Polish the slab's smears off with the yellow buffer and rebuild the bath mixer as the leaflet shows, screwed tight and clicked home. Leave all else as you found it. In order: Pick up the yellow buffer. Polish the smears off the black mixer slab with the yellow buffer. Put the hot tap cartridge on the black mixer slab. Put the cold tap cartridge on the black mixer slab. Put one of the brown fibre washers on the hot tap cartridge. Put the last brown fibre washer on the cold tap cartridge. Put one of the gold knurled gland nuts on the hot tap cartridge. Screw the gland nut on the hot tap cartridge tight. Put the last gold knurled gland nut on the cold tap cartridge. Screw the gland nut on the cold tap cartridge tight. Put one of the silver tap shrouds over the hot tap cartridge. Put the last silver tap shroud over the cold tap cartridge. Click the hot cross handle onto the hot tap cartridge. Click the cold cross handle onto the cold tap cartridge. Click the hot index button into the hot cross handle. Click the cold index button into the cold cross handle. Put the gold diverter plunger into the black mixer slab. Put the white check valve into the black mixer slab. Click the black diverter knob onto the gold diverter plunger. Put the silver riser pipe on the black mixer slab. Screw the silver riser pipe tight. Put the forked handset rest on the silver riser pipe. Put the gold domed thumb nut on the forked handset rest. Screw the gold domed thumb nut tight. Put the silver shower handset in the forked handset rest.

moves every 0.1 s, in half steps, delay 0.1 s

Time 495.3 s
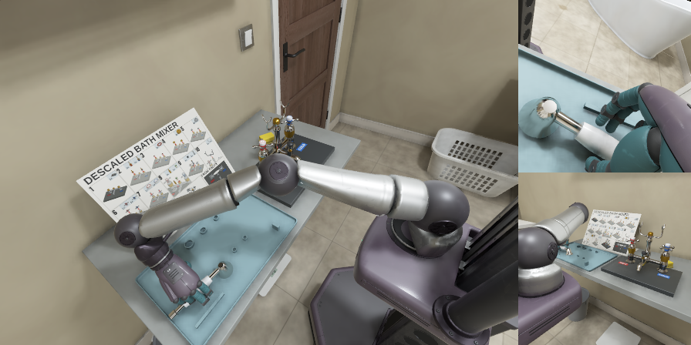C545 R447663307510599510570500429035t515522624i523572625m506572625r490541566l479539559e502599346

Rt500504500i500496500m500495500
Rt500504500i500496500m500495500
Rt500504500i500496500m500495500
Rt500504500i500496500m500495500
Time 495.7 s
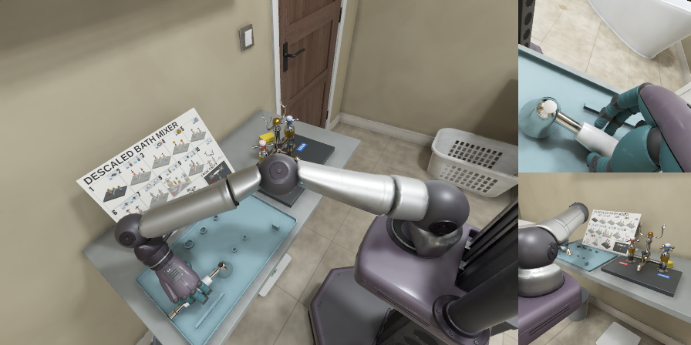C545 R447663307510599510570500429026t515526624i523568625m506567626r490541566l479539559e502599346

Rt500499500i500496500m500500499
Ri500498500m500500499
Rt501512497i500496499m500494498r500500498l500500499
Rt502524493i499492497m499488496r500500497l500500497
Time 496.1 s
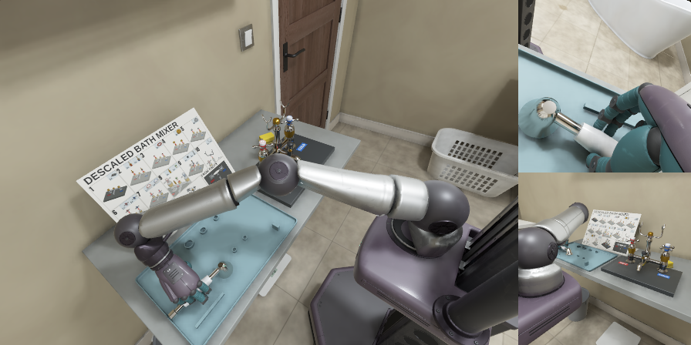C545 R447663307510599510570500429025t515525625i524565625m506566625r490541566l479539559e502599346

Rt503530489i498487496m499485494r500500497
R504486501i498487496r500500497l501500497
R505474504499502502500r500500497
R513454523499514502500t502527490r500500497l501501498
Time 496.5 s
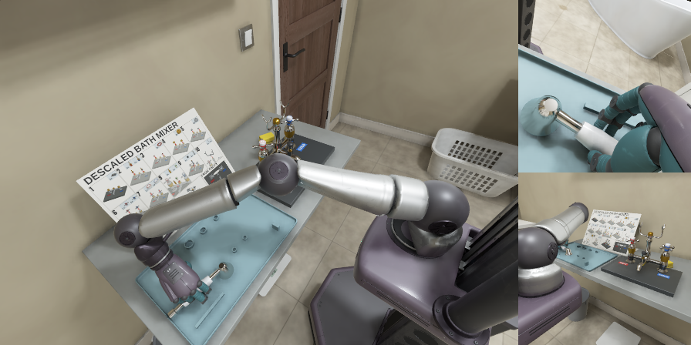C545 R447662307510599510570500429021t516529624i524565625m506564625r490541563l479539556e502599346

R522440547500530503500r500500497l500500498e533450584
R534418577500550503500
R544404597500564503500r500501497l500500498
R551394608499572504500
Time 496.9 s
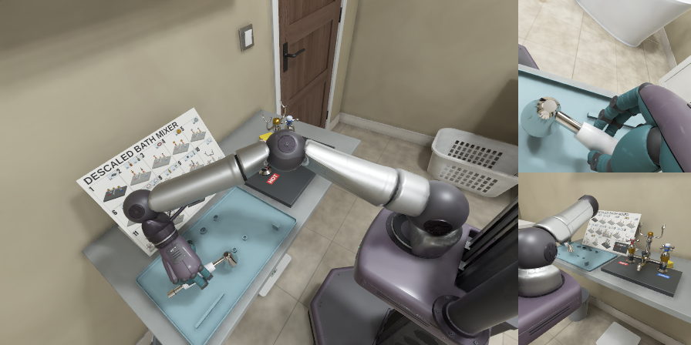C545 R450652315510599508555501417021t515529624i524565625m506564625r490540559l479540553e507591358

R553392612499576504500
R553392612498576503500r499501498l500501499
R551392610499576502500
R551392613499576502500
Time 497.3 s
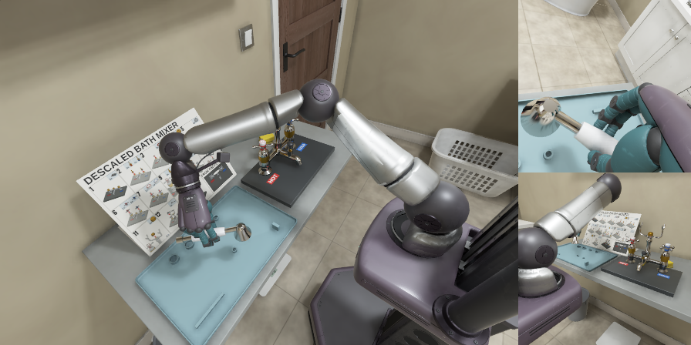C545 R458634334510599503514501401021t515529624i524565625m506564625r490542557l479541552e527573380

R551394613500576503500
R553398614499578504500
R553404617499580504500
R555414619499580504500e639430491
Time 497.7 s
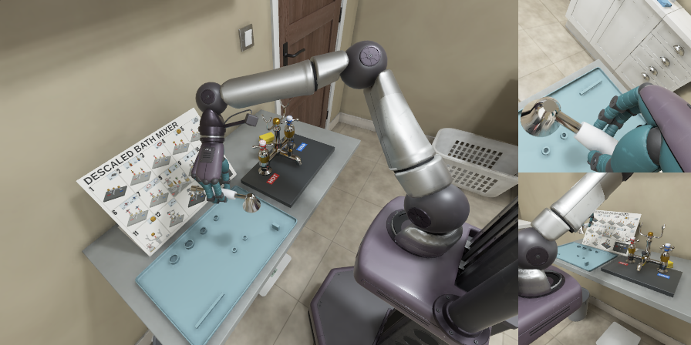C545 R466617353508600498469501405021t515529624i524565625m506564625r490542556l478541551e551557387

R556424620500580503500
R556436620502580501500
R555444621504582501500
R554454620504582501500
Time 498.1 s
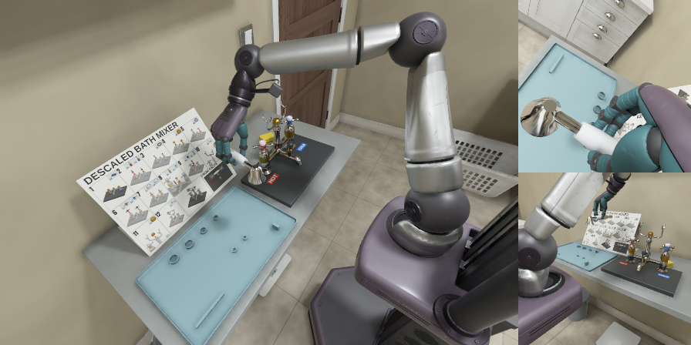C545 R475604373505600495429500430021t515529624i524565625m506564625r490542556l478541551e574545384

R554460620504582501500
R555468619504582501500
R555474619504582501500
R555480619504580501500
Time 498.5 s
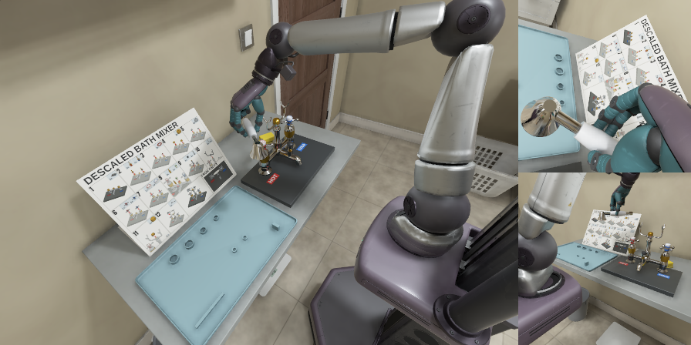C545 R484598394502600496404501471021t515529624i524565625m506564625r490542556l478541551e587537372

R555484619504580501500
R555486619506582499500
R553486617506582499500
R550486612506582499500
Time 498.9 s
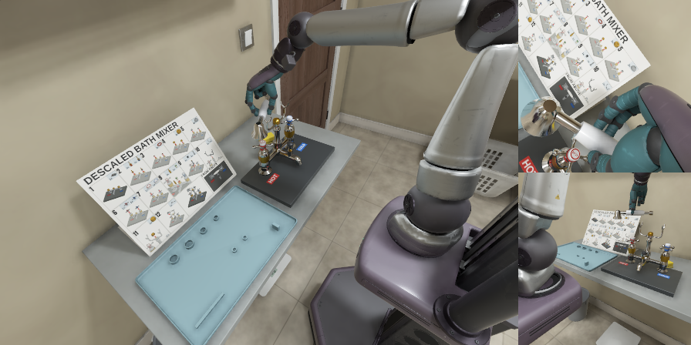C545 R493596414501600498402501519021t515529624i524565625m506564625r490542556l478541551e590532362

R547490602504576501500
R535510575504554501500
R524528547503530500500
R511530521
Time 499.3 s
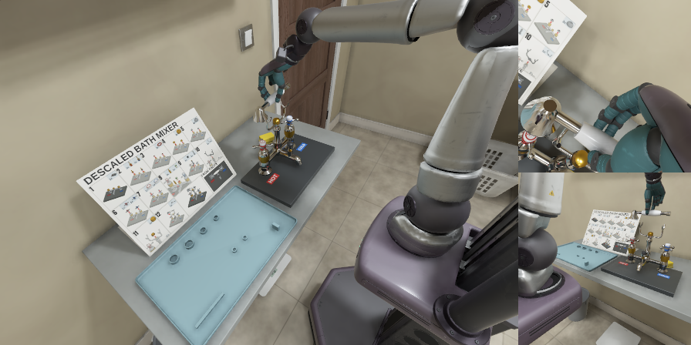C545 R500596431500600500417500556021t515529624i524565625m506564625r490542556l478541551e587530357

R505518506
hold
hold
R501498498t501527490i498486495r500501499l500501499
hold
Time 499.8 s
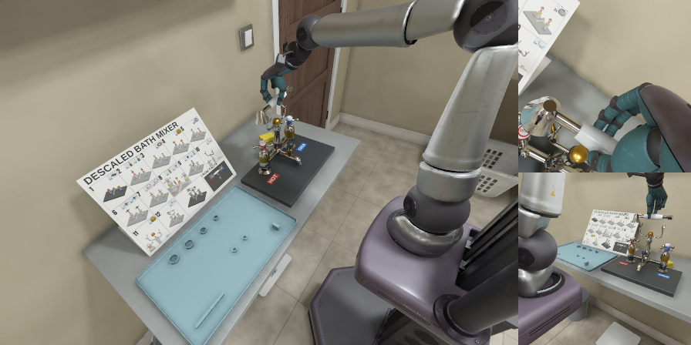C545 R501599432500600500418500558021t515529624i524565625m506564625r490542556l478541551e587531358

hold
hold
R501498498
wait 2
R497514500493500499500
R494530501490498497500
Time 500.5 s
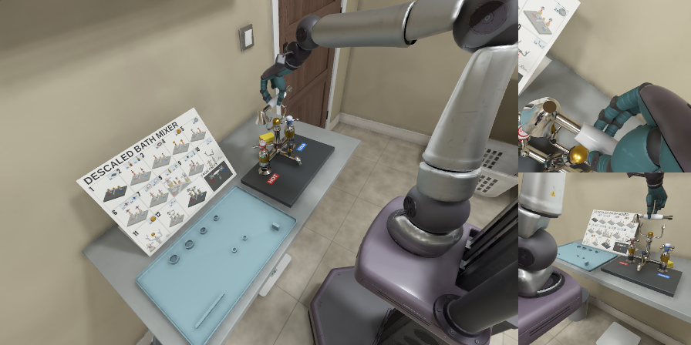C545 R500599432501600500418500558021t515529624i523564625m506564625r490543556l478542550e587531358

R493538502490498497500
R497536500
R501528498
R502524497
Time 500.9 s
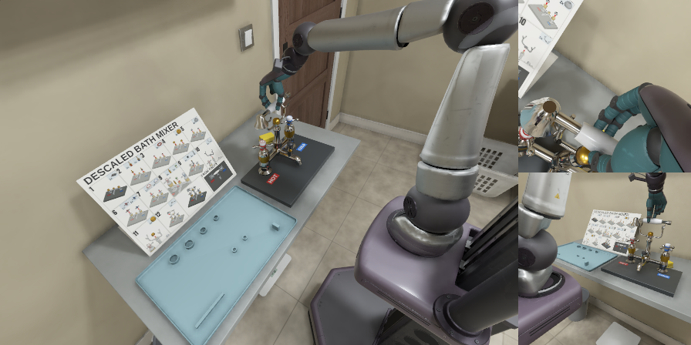C545 R499605433502600495418505557021t515529624i523564625m506564625r490543556l478542550e586533363

R501522498
R501520498
R501514498
hold
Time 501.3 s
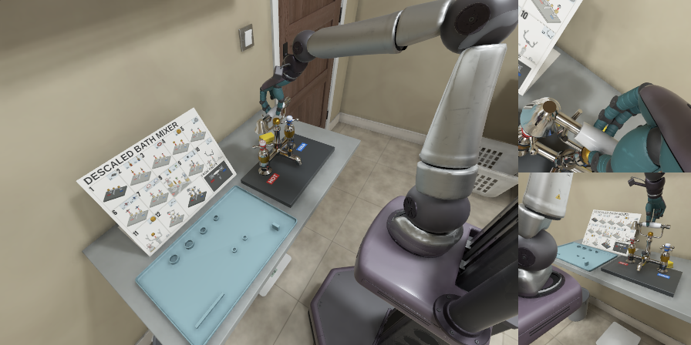C545 R499609433502600495418505557021t515529624i523564625m506564625r490543556l478542550e586533364

hold
hold
Rt501521494i499490497m500488496
Rt500507498i500497499m500496498
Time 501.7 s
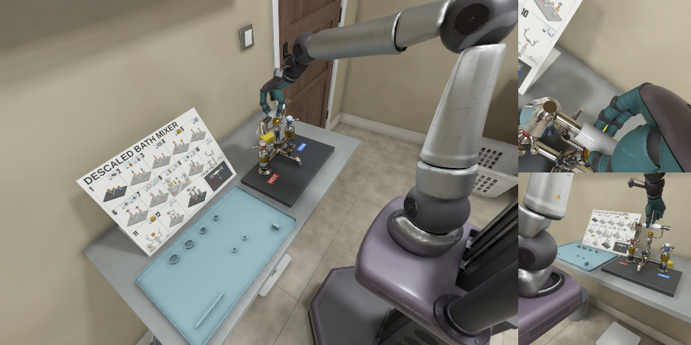C545 R499610432502600495418505557021t515528624i523564625m506564625r490543556l478542550e586533364

Rt500499500i500501500m500501500
Rt500498500i500504500m500504500
R503498500t500496500i500505500m500505500
Rt500491499i500510500m500510500r500498504l500498504
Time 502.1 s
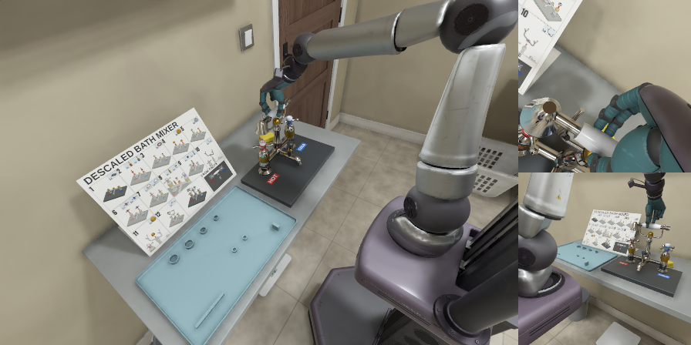C545 R499610432502600495418505557027t515525625i524567625m506567625r490543556l478542550e585533365

Ri500507500m500508500r500499503l500499503
R501498498t500496500r500498506l501498505
Rr500499504l501499503
hold
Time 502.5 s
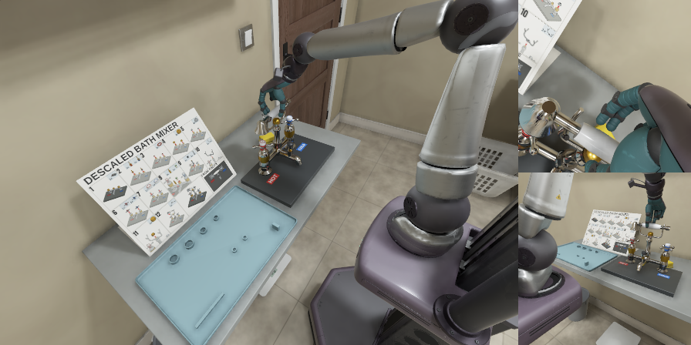C545 R499610433502600495418505557043t514518624i524575625m506575625r490541561l478540555e586533365

Rr500500502l500500502
Rr500500502
Rr500500502l500500502
Rr500500502
Rr500500502l501500502
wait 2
R503470500e507500498
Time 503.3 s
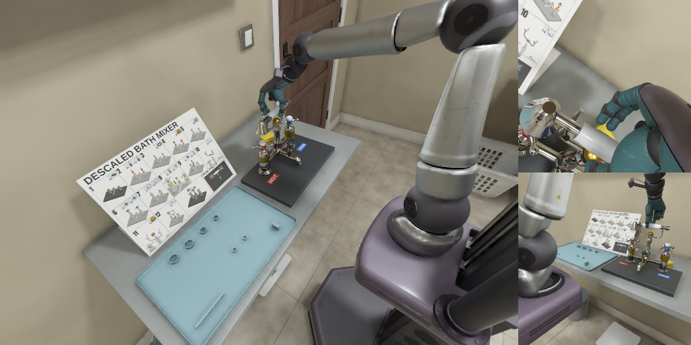C545 R499610433502600495418505557042t514518624i524575625m506576625r490540566l479539559e585533365

R506442499
R520420503
R541420509
R572436518
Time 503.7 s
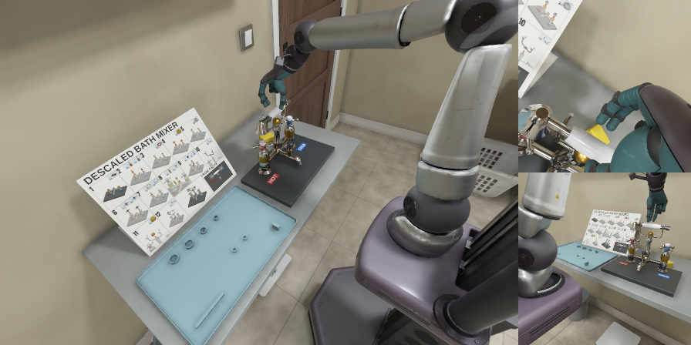C545 R501601433502600495418504557042t514518624i524575625m506576625r490540566l479539560e587533363

R597456525
R616470530
R619478529
R606482527
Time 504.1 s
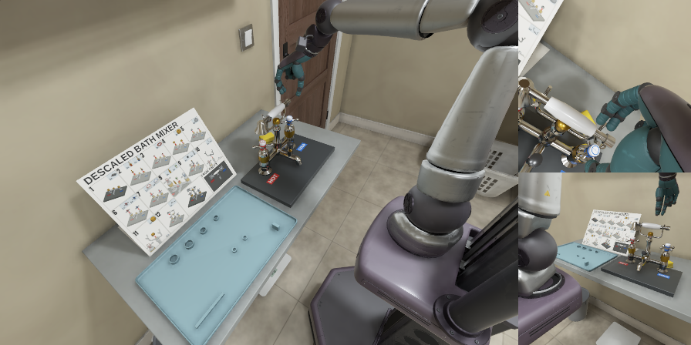C545 R517593437502600495418504557042t514518624i524575625m506576625r490540566l479539560e591531357

R588486520
R556490513
hold
R509498502
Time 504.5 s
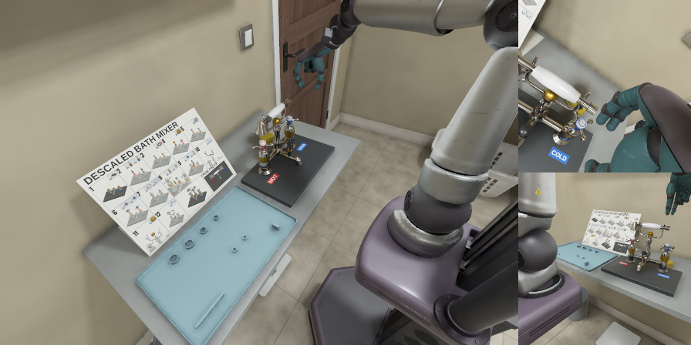C545 R530591441502600495418504557042t514518624i524575625m506576625r490540566l479539560e595530353

hold
hold
hold
hold
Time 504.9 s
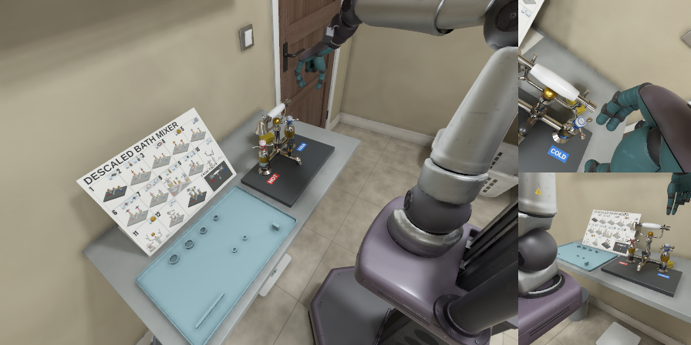C545 R531591441502600495418505557042t514518624i524575625m506576625r490540566l479539560e595530353

hold
hold
hold
hold
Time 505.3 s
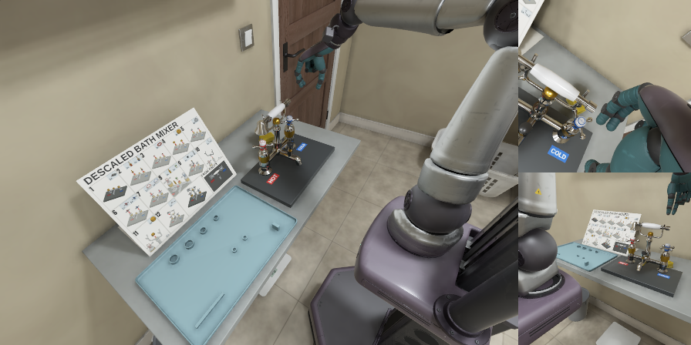C545 R531591441502600495418505557042t514518624i524575625m506576625r490540566l479539560e595530353

done
